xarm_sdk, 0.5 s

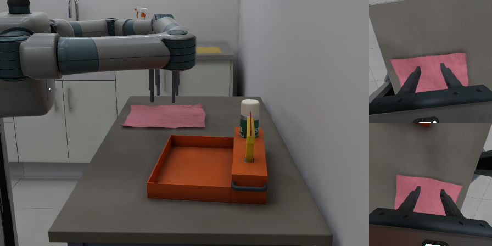R 495 102 106, -2 1 -100, -99 15 2, 64. L 538 346 71, 0 0 -100, 99 -15 0, 64. Base. Camera 344 -1472 504, 14 95 -30, 99 -14 0
right.set_servo_cartesian([494.6, 102.4, 106.3, 178.7, 0.3, -98.4])
right.set_gripper_position(425)
left.set_servo_cartesian([538.4, 345.9, 70.9, 179.9, -0.2, 81.3])
left.set_gripper_position(422)
base.move(0.0, 0.0, 0.0)

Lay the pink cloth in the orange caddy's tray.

right.set_servo_cartesian([499.8, 100.9, 72.3, 180.1, -0.2, -98.6])
left.set_servo_cartesian([538.3, 345.6, 71.1, 180.0, -0.2, 81.3])
base.move(-0.1, 0.0, 0.0)
